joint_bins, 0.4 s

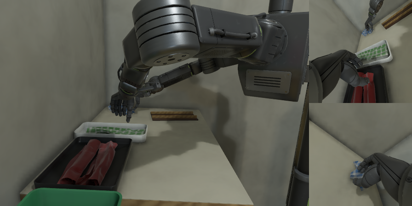R joints 75 18 -107 47 43 -20 59, 745 -131 49, 29 3 -96, 93 22 29, 26, tips 13 20 105, 17 58 105, 4 58 105, -11 59 102, -23 61 92. L joints 103 79 -124 126 55 -31 35, 462 251 142, 12 -7 -99, -86 50 -14, 39, tips 13 -14 105, 18 -66 105, 4 -65 105, -10 -66 102, -23 -68 92. Torso joints 787. Base. Camera -30 826 373, 53 -82 -24, -84 -55 2

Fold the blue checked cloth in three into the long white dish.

121 120 127 110 133 137 122 82 128 128 128 128 128 128 128 128 128 128 128 128 128 128 128 128 128 128 128 128 128 128 125 128 128 128 128 128 128 128 128 128 128 128 128 128 128 128 128 128 128 128
